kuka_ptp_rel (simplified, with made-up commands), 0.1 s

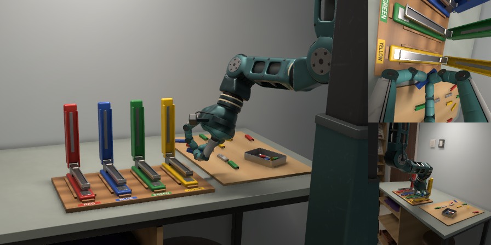R joints -14 -12 97 28 -87 18, 359 149 79, 53 30 -79, 84 -33 44, 9, tips 0 -15 136, 6 3 135, -14 8 136. Torso joints 836. Base. Camera -759 659 473, 89 -38 -25, -39 -92 3

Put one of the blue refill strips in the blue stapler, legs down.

PTP_REL {A1 -6.02, A2 1.69, A3 -1.06, A4 0.41, A5 4.22, A6 9.39}
GRIP(6.6)
